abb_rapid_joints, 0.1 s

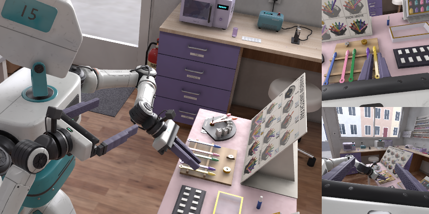R joints 49 64 0 141 -70 49 17, 326 -83 350, 39 92 -7, 91 -40 -12, 128. L joints 74 50 -78 131 -150 86 79, 536 180 48, 80 1 -60, 1 -100 0, 16. Torso joints 202. Base. Camera 625 -940 963, -17 83 -53, 96 26 9
T_ROB_R: MoveAbsJ [49.0,63.9,-0.2,141.4,-69.8,49.0,17.2], vmax, fine, tool0;
T_ROB_R: g_MoveTo 128.0;
T_ROB_L: MoveAbsJ [73.9,50.5,-77.6,131.4,-149.8,85.9,78.5], vmax, fine, tool0;
T_ROB_L: g_MoveTo 15.6;
Set_torso [202.2];
Set_base [0.0,0.0,0.0];

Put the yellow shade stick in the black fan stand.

T_ROB_L: MoveAbsJ [72.7,50.8,-78.2,131.3,-151.3,85.0,78.9], vmax, fine, tool0;
